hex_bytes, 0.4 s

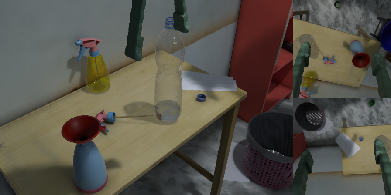R 380 181 835, 0 100 0, -66 0 -75, 124. L 19 258 511, 0 100 0, -66 0 -75, 124. Camera 1369, -1 61 79, 100 2 0

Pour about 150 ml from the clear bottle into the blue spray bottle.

8008008008008008000007E979A88181A73C81A000
